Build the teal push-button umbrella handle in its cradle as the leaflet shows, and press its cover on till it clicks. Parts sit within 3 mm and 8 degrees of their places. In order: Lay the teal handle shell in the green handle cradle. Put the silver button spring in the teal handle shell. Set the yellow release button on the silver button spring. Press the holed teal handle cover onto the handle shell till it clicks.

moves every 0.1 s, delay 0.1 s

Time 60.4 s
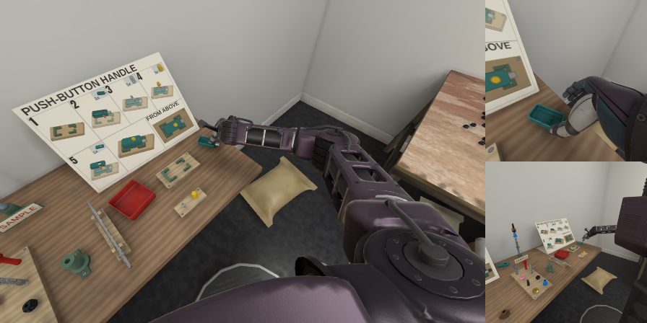C555 R473633376448584514527500596055t513505605i520572606m505573605r492533556l482533550e550585319 E482555

R495502500t500507500i500497500m500497500
R487508501t501520497i500490499m500490498r500500498l500500498
R482514501500501499500t500495500i500502500m500501500r500500501l500500501
R482517501r500500501
R487517500
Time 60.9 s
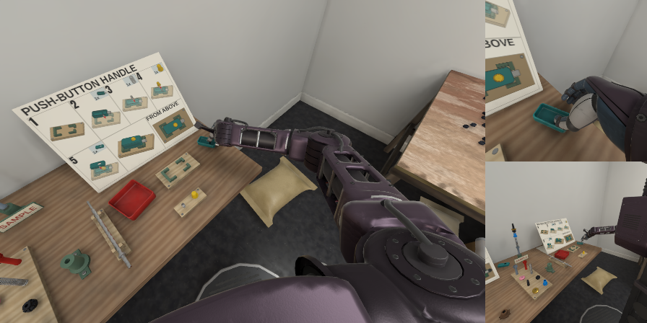C555 R469636377448584515527500596033t513520604i520565605m505565604r492534555l482533549e545587319 E482555

R493514500
R497509500
hold
R499501498
hold
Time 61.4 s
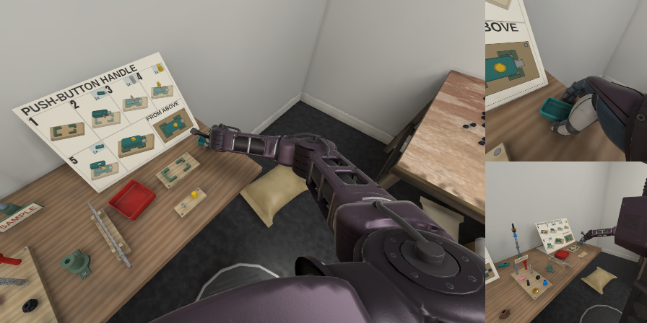C555 R465642377449585515528500596049t513509605i520570606m505571605r492534556l482533550e540590318 E482555

hold
Rt500506500i500496500m500495500
hold
Ri500496500m500495500
Rt500504500i500495500m500495500
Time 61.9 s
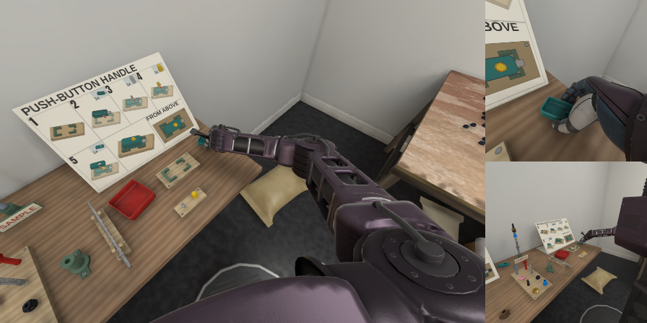C555 R465642377449585515528500596041t513513605i520567606m505566605r492534556l482533550e540590318 E482555

Rt500504500i500495500m500495500
Rt500504500i500494500m500495500
Rt500499500i500494500m500497500
Rt500504499i500498499m500498499
Rt501512498i500496499m500496499r500500498l501500498
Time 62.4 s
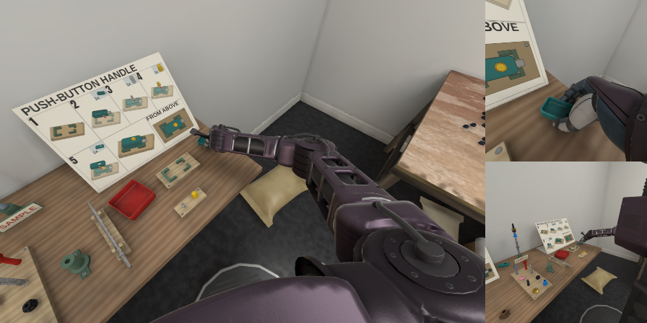C555 R465642377449585515528500596034t513514605i520560606m505561606r492534556l482533550e540590318 E482555

Rt501520495i499494498m500494497
Rt501520495i499492498m500492497r500500497l501500498
Ri499490498m499491497l501500498
Rr500500498
Rt502518496r500500498l500500498
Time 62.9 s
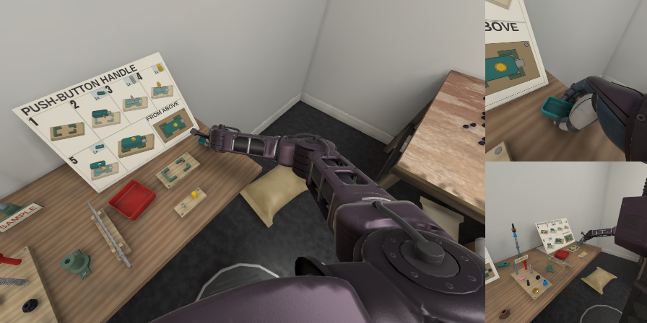C555 R465642377449585515528500596031t512518604i520561605m505561605r492534553l483533547e540590318 E482555

Rr500500498l500500498
hold
R500497499r500500498l500500498
R500494499
R500489500
R500485500r500501498l500501499e504491505
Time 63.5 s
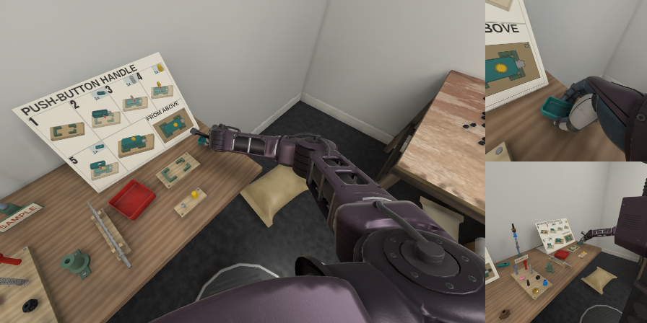C555 R465641377449585515527500596031t513517604i520561605m505561605r492534549l482533544e541590318 E482555

R496483495500496500500
R491483489500488499500
R487485483500482498500
R486485481500480498500
R485487480500479498500
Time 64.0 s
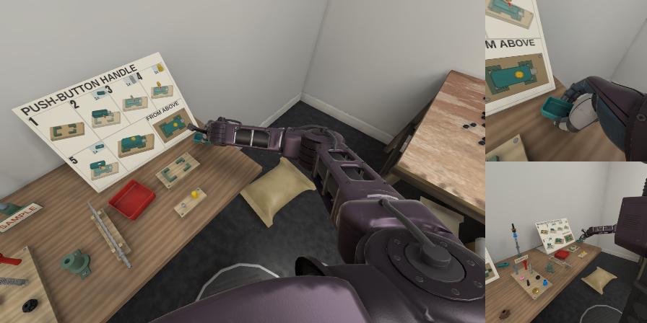C555 R462634373448585508514499599031t513517604i520561605m505561605r492535548l482534543e544585320 E482555

R485487481500479498500
R484490480500480497500e500484507
R484493479500480497500e497484507
R483496478500480498500
R483499478500480498500
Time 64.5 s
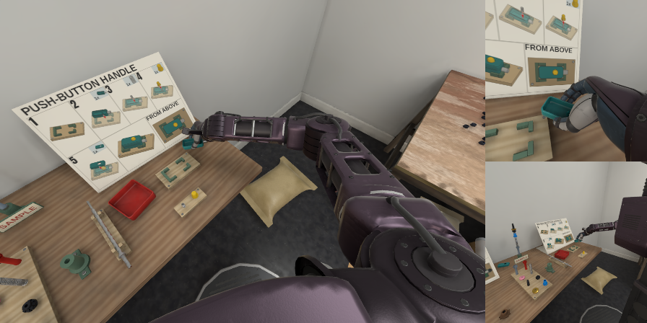C555 R455629363453587490478499598031t513517604i520561605m505561605r492535548l482534543e544578323 E482555

R483502478501479498500
R483503479501479498500
R483505479501480498500
R484507479501480498500
R484507479501481498500
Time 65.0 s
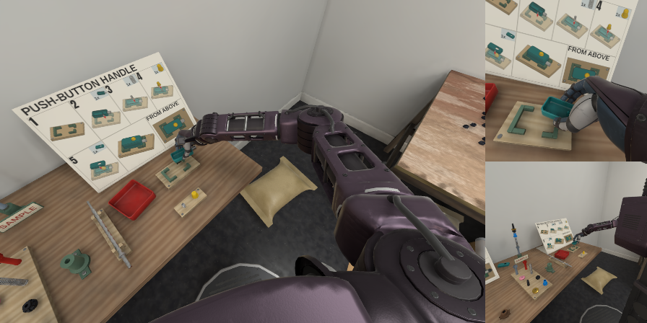C555 R447630352462589476445500584031t513517604i520561605m505561605r492535548l482534543e539574325 E482555

R486506482501483499500e484493502
R490505487501488499500e488495501
R495502493e493497501
hold
hold
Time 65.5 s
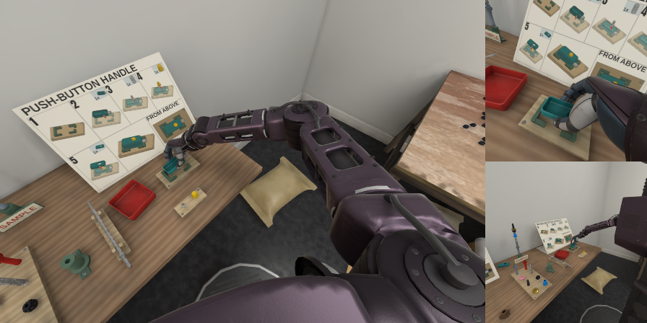C555 R442633345471590469426500568031t513517604i520561605m505561605r492535548l482534543e533572326 E482555

hold
R499502498499499500500
R499505498498499500500
R499507498498500500500
R500507499
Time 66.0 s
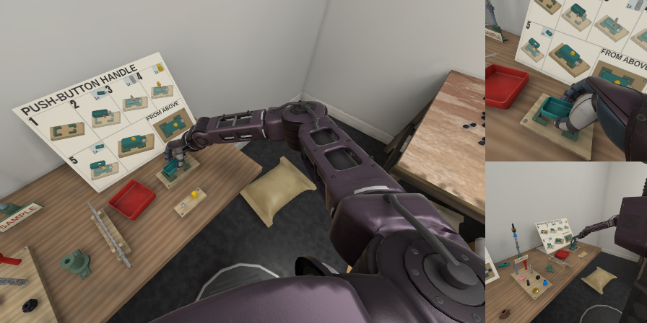C555 R441634344471590467426501567031t513517604i520561605m505561605r492535548l482534543e532572326 E482555

R499505497
R497502496500500500500
R498502497497500502500
R500502499495500504500
R500503500494500505500
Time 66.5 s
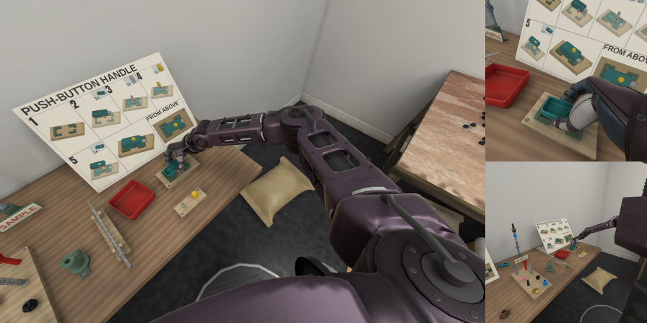C555 R441636343469588464426502567031t513517604i520561605m505561605r492535548l482534543e532574325 E482555

R500503500495500505500
R501504500497500504500
R501504500
R500504499
R500503499
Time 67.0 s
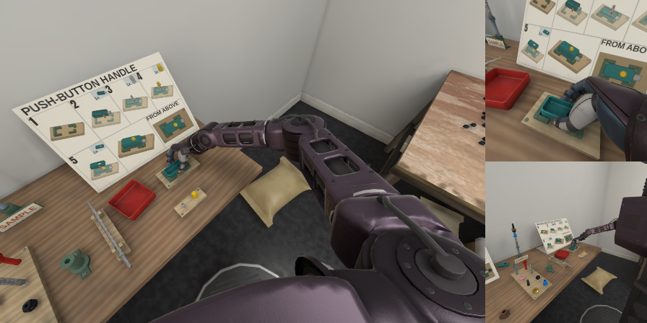C555 R441638344464584459426501567031t513517604i520561605m505561605r492535548l482534543e533579323 E482555

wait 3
Rt500509498i499495499m500496499
Rt500499500i500499500m500499500
Rt500498500i500502500m500502500
Rt500496500i500504500m500504500
Rt500493500i500508500m500508500r500500502l500500501
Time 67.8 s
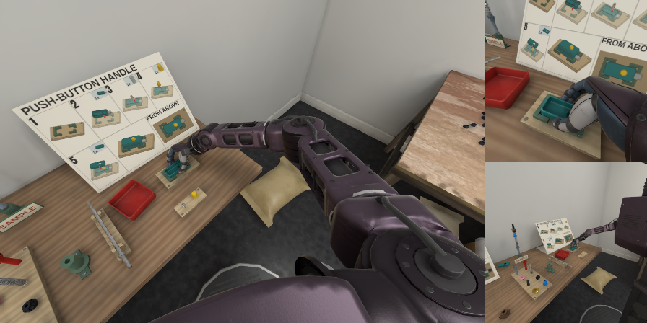C555 R442639344464584459426501567035t513515605i520563606m505563605r492535548l482534543e533580323 E482555

Rr500498503l500500503
Rt500496500m500504500r500499505l500499502
Rt500499500r500500503l501499504
R499496499r500500502
R500489500r500500502l500500503
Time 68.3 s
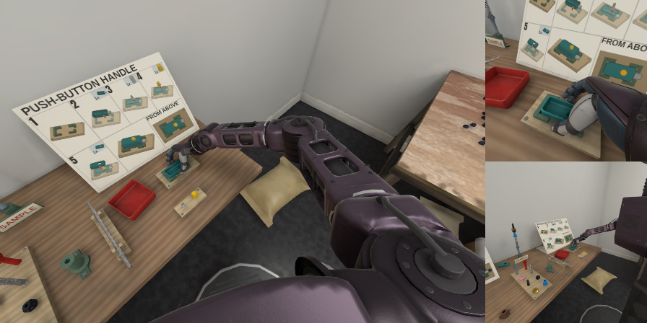C555 R442639344464584459426501567048t513509605i520570606m505570605r492534552l482533547e533580323 E482555

R503481503
R509476510r500500502e510484506
R513476514l500500501
R514480516
R511487512
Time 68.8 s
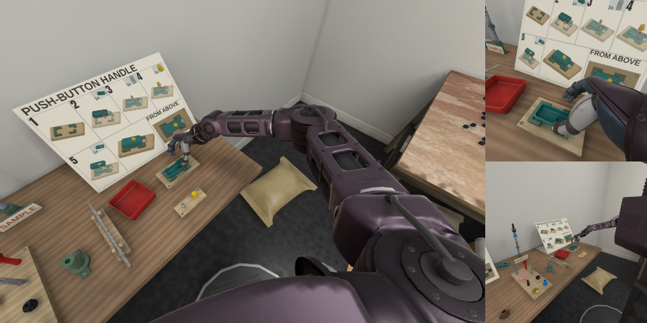C555 R445629349464584459426501567048t513509605i520570606m505570605r492533555l482533550e537574325 E482555

R505493506
R501498501
hold
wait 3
Rt500498500i500503500m500496499
Rt500492501i498509501m499485491
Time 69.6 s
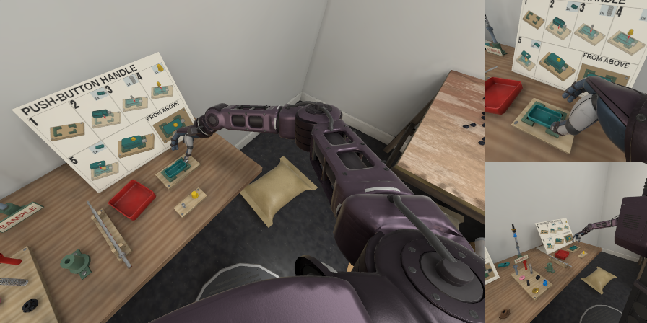C555 R448627351464584459426501567049t513509605i520570606m505570605r492533555l482533550e539573325 E482555

Rt500486500i495515500m499470473
Rt500484499i494515498m500473467
Rt500489498m501485470
Rm501496484
Rm501499493
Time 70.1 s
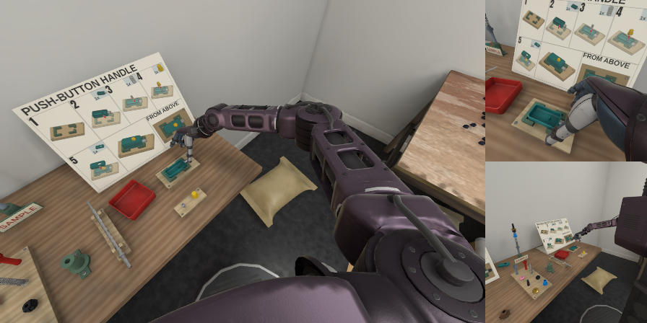C555 R448627351464584459426501567059t513491604i514588604m505537567r492533555l482533550e539573325 E482555

Rm500500497
hold
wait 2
R503501487500496500500t500503501i499498501
R506503474500492500500t500516501i499488501
R510504463500489501500
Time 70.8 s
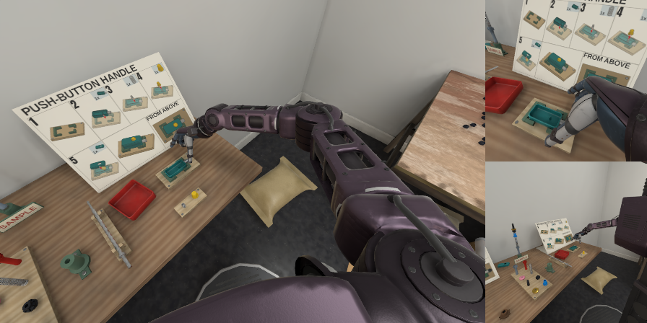C555 R448627350465584458425501566059t513491603i513588604m505536562r492533555l482533550e540573325 E482555

R511504457500487501500t500511500i500488500
R512505455500487501500t500510500i500489500e518502497
R511505457499487500500t500513500i500488500e513501498
R509504462499489500500t500512500i500488500
R507504468499490501500t500509500i500489500
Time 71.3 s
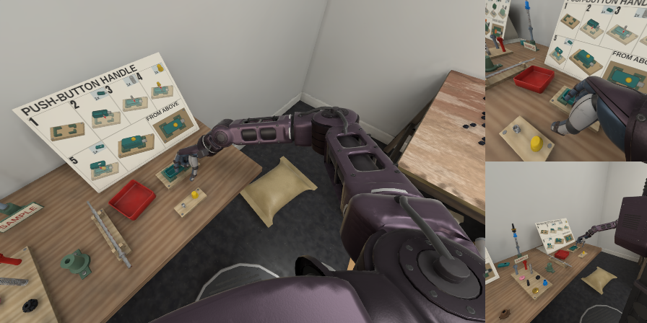C555 R454630330473583452413500549028t513512605i512567605m505536562r492533555l482533550e548575324 E482555

R506503474499492501500t500502500i500494500
R504502480500494500500t500503500i500496500
R502501489500497500500t500503499i500496499
Rt500509498i501490498m500500499r500501499l500500499
Rt500501500i499500500m500501500r500501500l501500500
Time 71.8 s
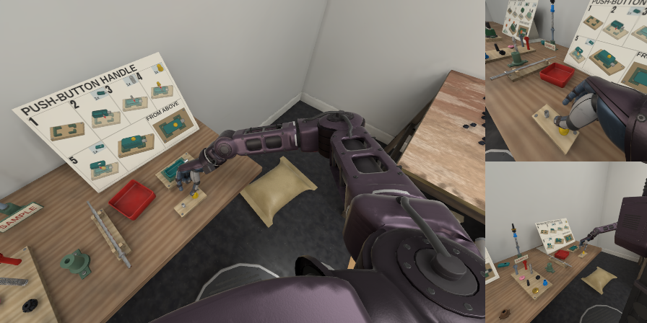C555 R457631318478583448408499538013t513521605i513557605m505536562r492533555l482533550e551576323 E482555

Ri500503501m500500501r500500501
Rm500500501
R498501494
R494504486
R492509482
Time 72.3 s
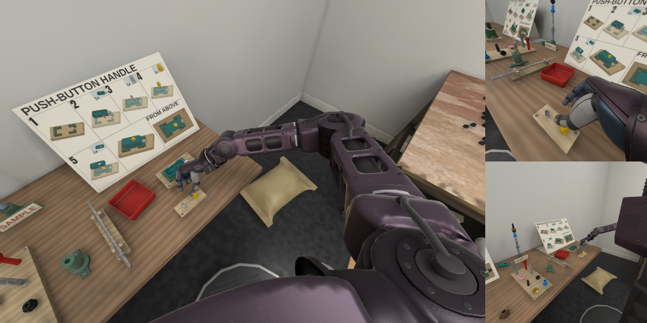C555 R457631317478583448408499538012t513522605i513556606m505537563r492534556l483533550e551576323 E482555

R492513483
R494514487
R497513492
R499509497
R499504499
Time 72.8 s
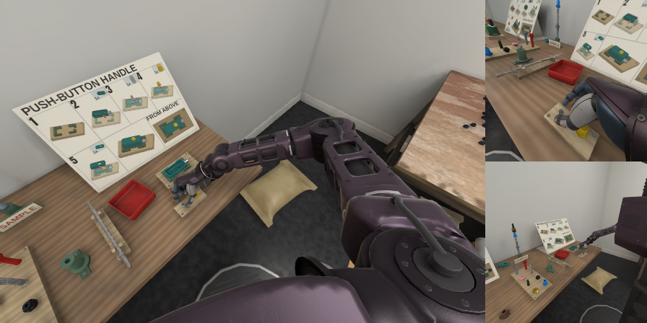C555 R454637311478583448407500538012t513522605i513556606m505537563r492534556l483533550e548580322 E482555

R499501499
hold
hold
Rt500506500i500494500
hold
Rt500506500i500493500
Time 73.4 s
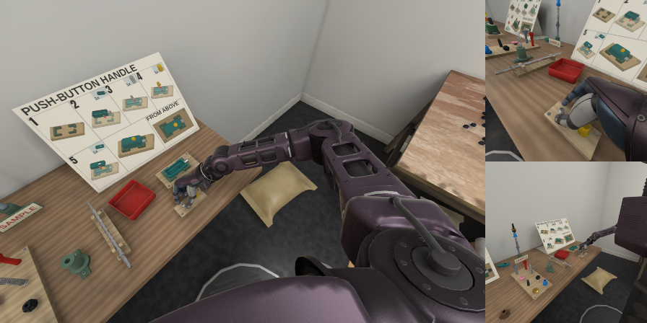C555 R454638311478583448407499538008t513525605i513553606m505537563r492534556l483533550e548580322 E482555

Rt500505500i501494500
Rt500505500i501494500
Rt500502500
Rt501505498i501493497m500500499r500500499
Rt501508497i501491496m500500497r500500497l500500498
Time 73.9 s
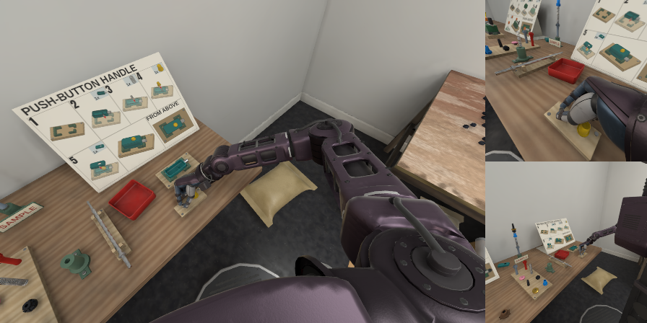C555 R454638311478583448408499538001t513529605i514548607m505537563r492534556l483533550e548580322 E482555

hold
Rt501511497i501491497m500500497r500500497l500500498
Rt501510498m500500497l500500498
Rr500500498l500500498
Rt501509497m500500497r500500498l500500498
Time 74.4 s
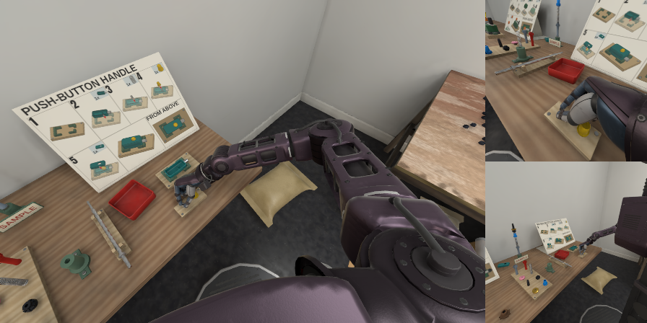C555 R454638311478583448408499538000t513530605i513547606m505537558r492533552l482533547e548580322 E482555

hold
R500496499
R500492499m500501498r499501499l500501499e500492503
R499487500
R499485501500501500500
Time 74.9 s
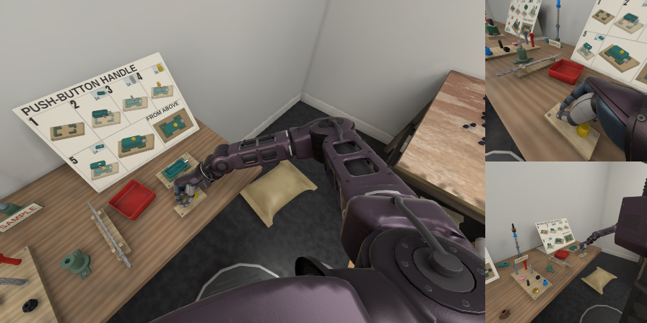C555 R454636311478583448408499538000t513530605i513547606m505537555r492534550l482534545e548579322 E482555

R498486506500507499500
R496489513500514499500r500501499l500500499
R495491516500518500500
R495492517500519501500
R495492517500519501500
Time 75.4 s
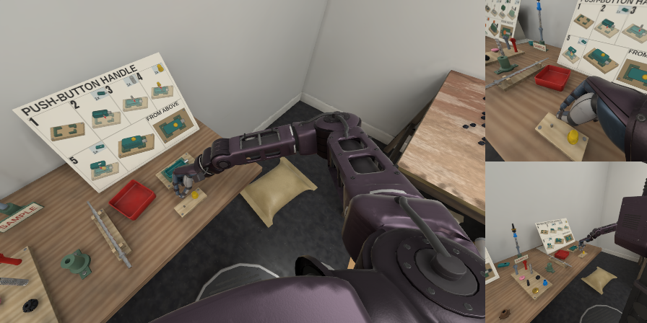C555 R453631316469583453416500555000t513530605i513547606m505538554r491535549l482534544e550577323 E482555

R495493518500519500500
R495495518500519500500
R494496518500520500500
R494498519501520500500
R494499518501519500500
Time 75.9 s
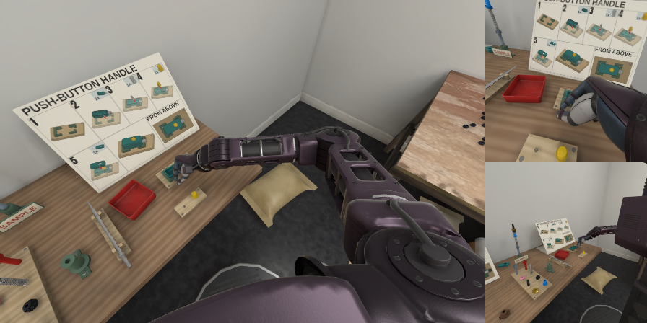C555 R450628326455582466440500580000t513530605i513547606m505538554r492535549l482534544e551584319 E482555

R494501518501519500500e491513495
R494503518500520500500
R494504518500519501500
R494506517500519500500
R494507517501519500500
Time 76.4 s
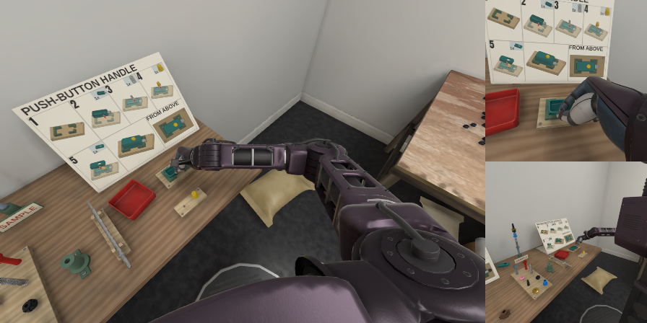C555 R447629337446582483469500595000t513530605i513547606m505538554r492535549l482534544e546592316 E482555

R493507516501519500500
R494507515501517500500
R495506513501515500500
R496504507500510500500
hold
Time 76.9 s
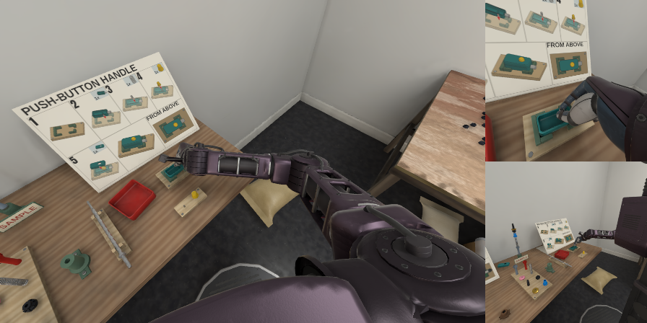C555 R444632345443582500498499600000t513530605i513547606m505538554r492535549l482534544e538598312 E482555

hold
hold
R500501500
R500503500
R500505500e501499501
R500505499
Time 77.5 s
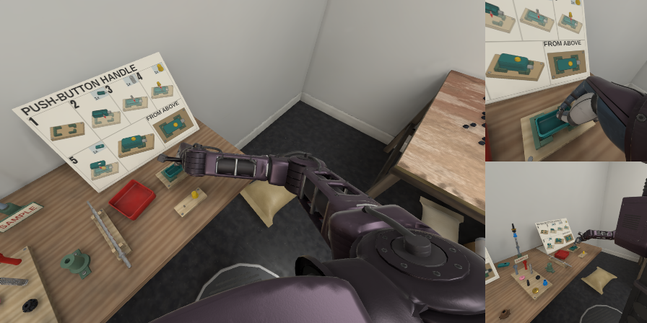C555 R444633346443582501500499600000t513530605i513547606m505538554r492535549l482534544e536599312 E482555

R500505499
R500505499
R499505499
R499504499
R499504499
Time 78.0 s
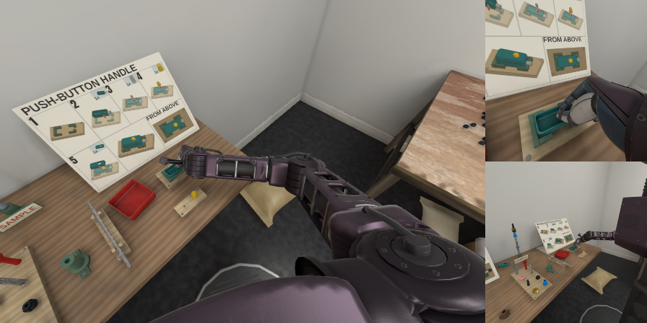C555 R444636346443582501500499600000t513530605i513547606m505538554r492535549l482534544e536599311 E482555

R500503499
hold
hold
hold
Rt501505499i501495499
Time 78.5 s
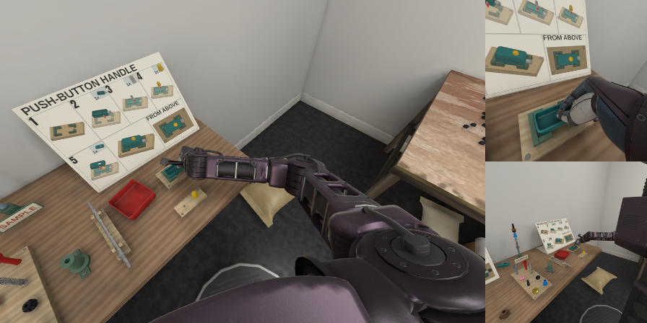C555 R444637346443582501500499600000t513530605i513547606m505538554r492535549l482534544e536600311 E482555

Rt501500500i500499500
Rt500498500i500502500
Rt500496500i500504500
Rt500496500
Rt500498500i499504500m500500501r500500501l500500501
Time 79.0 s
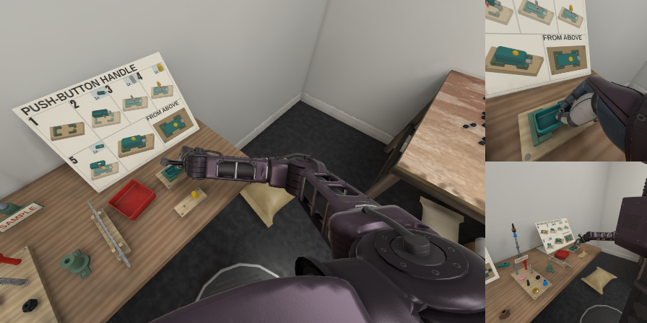C555 R444637346443582501500499600005t513527605i513550606m505538554r492535549l482534544e536600311 E482555

Rm500500502
Rt499500500r500500501
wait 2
R499497499i500501499
R500491499
R504485499m500499501r500500501l500500501
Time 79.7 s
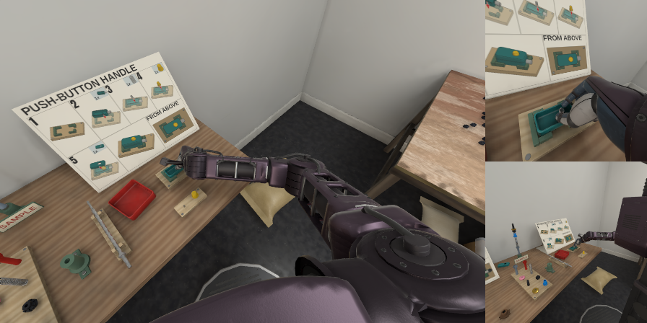C555 R444636346443582501500499600007t513526605i513553605m505538556r492535550l481534545e536600311 E482555

R510482499m500500502r500499504
R515483499i500500501l501498503
R519488499m500500502r500499504
R516493499i500499500m500500502r500500502l501499503e516494503
hold
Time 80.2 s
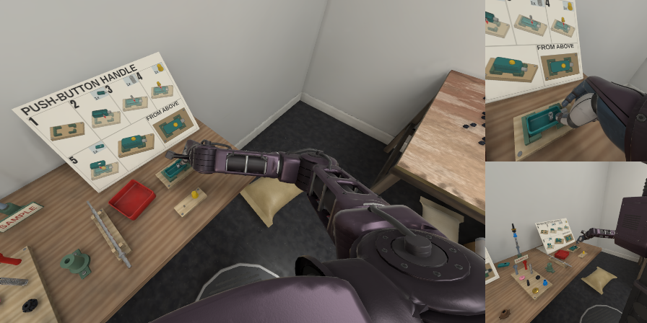C555 R451629346443582501500499600007t512526605i513554606m505537559r492534554l482532548e542597313 E482555

Rt500501500m500500502r500500501
Rl500500501
hold
R501500498t500494500i500505500m500500501
R506500490500497500500t500491500i500508500
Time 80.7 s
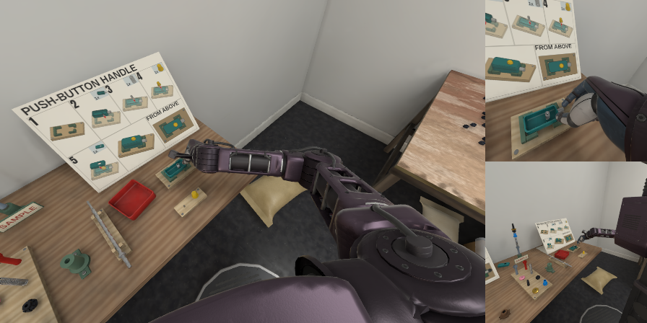C555 R452629346443582501500499600006t512526605i513553605m505537561r492534556l482533550e545596313 E482555

R513500481500493501500
R520500473500490502500m500499501
R523500469500488503500
R523502468499488502500e535495491
R521504469499489502500e532493492
